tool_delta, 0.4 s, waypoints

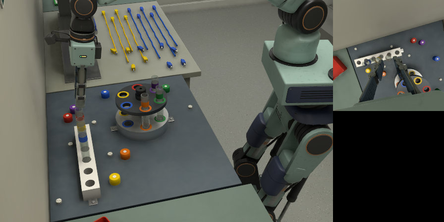R -252 655 959, -16 99 -4, -25 0 97, 35. Camera 853, 0 59 80, 100 1 0

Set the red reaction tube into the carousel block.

R505500503500501500500
